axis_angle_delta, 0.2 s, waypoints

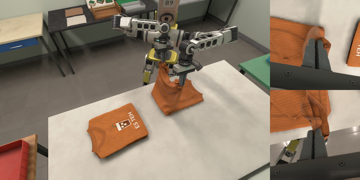R 321 58 290, 24 11 -97, 64 -76 7, 2. L 489 200 289, 23 11 -97, 64 -76 6, 3. Base. Camera 1086 143 912, -59 -23 -78, -32 95 -4

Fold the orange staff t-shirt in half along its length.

right position: -1.5 1.7 -1.1; rotation: -1.00 0.00 0.00 1.0; gripper: 0.0
left position: -1.5 1.7 -1.1; rotation: -1.00 0.00 0.00 1.5; gripper: 0.0
base: 0.0 0.0 0.0
